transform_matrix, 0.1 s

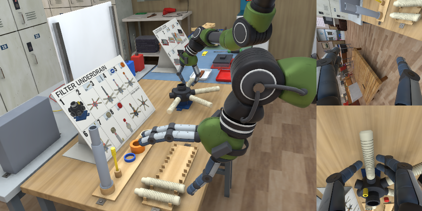R 428 -612 71, 2 11 -99, -99 16 0, 31, tips 0 -24 145, 12 24 147, -12 24 146. L 356 223 246, 83 1 -56, -56 0 -83, 126, tips 0 75 145, 12 -74 147, -12 -74 147. Base. Camera 257 630 590, 24 -86 -45, -97 -22 -10
right matrix: -0.160 -0.987 0.017 0.428 -0.980 0.160 0.114 -0.612 -0.115 0.001 -0.993 0.071; gripper: 0.031; thumb: 0.000 -0.024 0.145; index: 0.012 0.024 0.147; middle: -0.012 0.024 0.146
left matrix: 0.005 -0.559 0.829 0.356 -1.000 0.000 0.007 0.223 -0.004 -0.829 -0.559 0.246; gripper: 0.126; thumb: 0.000 0.075 0.145; index: 0.012 -0.074 0.147; middle: -0.012 -0.074 0.147
base: 0.000 0.000 0.000

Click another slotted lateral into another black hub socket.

right matrix: -0.125 -0.992 0.014 0.429 -0.988 0.126 0.088 -0.610 -0.089 -0.002 -0.996 0.099; gripper: 0.032; thumb: 0.000 -0.025 0.145; index: 0.012 0.024 0.146; middle: -0.012 0.023 0.146
left matrix: 0.005 -0.559 0.829 0.356 -1.000 -0.001 0.006 0.223 -0.003 -0.829 -0.559 0.246
